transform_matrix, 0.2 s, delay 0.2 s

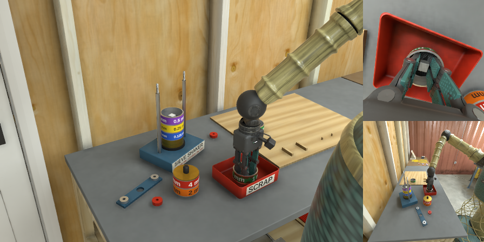R 643 -169 38, 0 0 -100, -18 98 0, 26. Camera -89 432 718, 78 -40 -48, -46 -89 0
matrix: -0.984 -0.180 0.000 0.643 -0.180 0.984 -0.002 -0.169 0.001 -0.002 -1.000 0.038; gripper: 0.026

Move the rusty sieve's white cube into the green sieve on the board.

matrix: -0.983 -0.182 0.001 0.642 -0.182 0.983 -0.003 -0.168 0.000 -0.003 -1.000 0.038; gripper: 0.014
